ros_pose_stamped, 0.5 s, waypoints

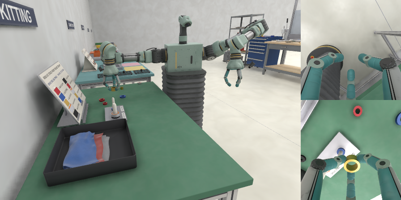R 398 -529 143, 0 1 -100, -41 91 1, 29, tips 0 -20 146, 20 12 147, -21 12 146. L 468 220 140, 17 0 -99, 99 0 17, 38, tips 0 27 146, 23 -13 146, -23 -13 146. Base. Camera 1505 -348 481, -93 4 -37, 6 100 -5
right_pose: {position: {x: 0.3977, y: -0.5289, z: 0.1435}, orientation: {x: 0.211, y: -0.977, z: -0.003, w: 0.001}}
right_gripper: {position: 0.0290}
right_thumb: {thumb_x: 0.0000, thumb_y: -0.0198, thumb_z: 0.1463}
right_index: {index_x: 0.0197, index_y: 0.0120, index_z: 0.1467}
right_middle: {middle_x: -0.0213, middle_y: 0.0124, middle_z: 0.1464}
left_pose: {position: {x: 0.4677, y: 0.2202, z: 0.1400}, orientation: {x: 0.705, y: 0.704, z: 0.062, w: 0.060}}
left_gripper: {position: 0.0376}
left_thumb: {thumb_x: 0.0000, thumb_y: 0.0271, thumb_z: 0.1462}
left_index: {index_x: 0.0230, index_y: -0.0131, index_z: 0.1464}
left_middle: {middle_x: -0.0234, middle_y: -0.0131, middle_z: 0.1461}
base: {forward: 0.0000, left: 0.0000, turn_left: 0.000}

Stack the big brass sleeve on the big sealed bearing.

right_pose: {position: {x: 0.5493, y: -0.5136, z: 0.1326}, orientation: {x: 0.154, y: -0.988, z: 0.000, w: 0.000}}
right_gripper: {position: 0.0142}
right_thumb: {thumb_x: 0.0000, thumb_y: -0.0104, thumb_z: 0.1424}
right_index: {index_x: 0.0041, index_y: 0.0044, index_z: 0.1397}
right_middle: {middle_x: -0.0067, middle_y: 0.0060, middle_z: 0.1404}
left_pose: {position: {x: 0.4676, y: 0.2203, z: 0.1400}, orientation: {x: 0.705, y: 0.704, z: 0.063, w: 0.060}}
left_gripper: {position: 0.0375}
left_thumb: {thumb_x: 0.0000, thumb_y: 0.0277, thumb_z: 0.1460}
left_index: {index_x: 0.0229, index_y: -0.0130, index_z: 0.1464}
left_middle: {middle_x: -0.0236, middle_y: -0.0131, middle_z: 0.1461}
base: {forward: 0.0000, left: 0.0001, turn_left: 0.000}
